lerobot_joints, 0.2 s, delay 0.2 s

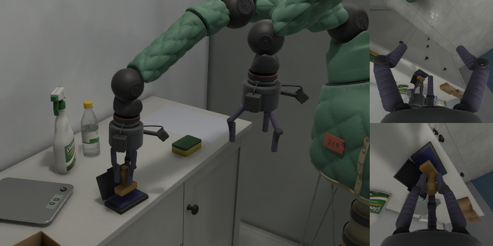R joints 6 71 1 48 -23 56 -11, 735 -229 78, 8 0 -100, -29 96 -2, 24. L joints -24 34 16 95 -26 46 44, 495 -18 208, 0 0 -100, 0 100 0, 102. Torso joints 287. Camera 1171 713 708, -50 -76 -42, -84 54 2
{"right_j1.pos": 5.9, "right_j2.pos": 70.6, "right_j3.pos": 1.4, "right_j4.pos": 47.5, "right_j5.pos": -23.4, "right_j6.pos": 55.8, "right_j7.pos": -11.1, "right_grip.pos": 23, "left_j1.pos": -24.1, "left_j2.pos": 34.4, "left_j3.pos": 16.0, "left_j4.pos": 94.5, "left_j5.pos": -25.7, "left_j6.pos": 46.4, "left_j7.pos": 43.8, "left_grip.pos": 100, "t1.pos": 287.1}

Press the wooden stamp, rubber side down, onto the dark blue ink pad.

{"right_j1.pos": 6.2, "right_j2.pos": 71.6, "right_j3.pos": 2.6, "right_j4.pos": 47.8, "right_j5.pos": -25.5, "right_j6.pos": 52.5, "right_j7.pos": -9.5, "right_grip.pos": 0, "left_j1.pos": -24.1, "left_j2.pos": 34.4, "left_j3.pos": 16.0, "left_j4.pos": 94.5, "left_j5.pos": -25.7, "left_j6.pos": 46.4, "left_j7.pos": 43.8, "left_grip.pos": 100, "t1.pos": 287.1}
